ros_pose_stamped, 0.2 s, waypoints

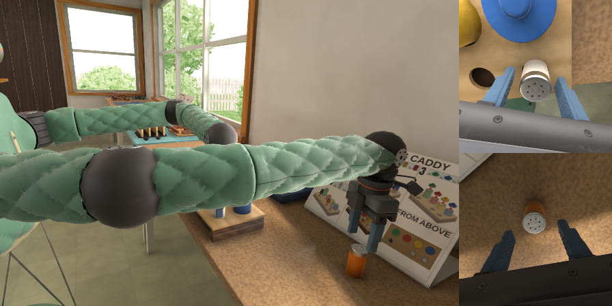R 1069 -306 886, 0 0 -100, 0 -100 0, 62. L 751 -98 859, 0 0 -100, 0 -100 0, 58. Base. Camera 676 -787 1235, 14 95 -29, 99 -13 5
right_pose: {position: {x: 1.0685, y: -0.3062, z: 0.8861}, orientation: {x: -1.000, y: -0.001, z: 0.002, w: 0.001}}
right_gripper: {position: 0.0621}
left_pose: {position: {x: 0.7509, y: -0.0979, z: 0.8586}, orientation: {x: -1.000, y: 0.001, z: 0.001, w: 0.000}}
left_gripper: {position: 0.0580}
base: {forward: 0.0000, left: 0.0000, turn_left: 0.000}

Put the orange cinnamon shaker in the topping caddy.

right_pose: {position: {x: 1.0687, y: -0.3064, z: 0.8861}, orientation: {x: -1.000, y: -0.001, z: 0.002, w: 0.001}}
left_pose: {position: {x: 0.7517, y: -0.0978, z: 0.8669}, orientation: {x: -1.000, y: 0.001, z: 0.000, w: 0.000}}
